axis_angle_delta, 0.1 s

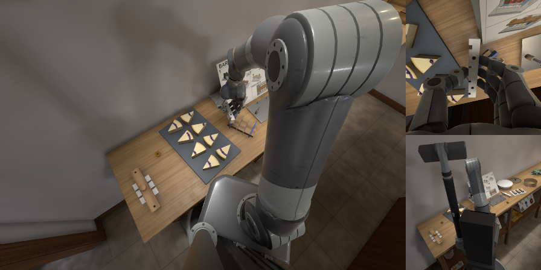R 504 218 134, -1 -1 -100, 55 -83 0, 16, tips 0 -21 175, 30 17 178, 0 17 178, -30 18 178. Base. Camera 1 179 755, 44 16 -88, 34 -94 0

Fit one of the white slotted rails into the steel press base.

position: 3.1 -5.1 0.3; rotation: -0.09 -0.03 -0.99 10.1; gripper: 0.1; thumb: 0.0 0.9 -0.3; index: 0.0 -0.4 -0.1; middle: 0.0 -0.4 -0.2; ring: 0.0 -0.4 -0.1
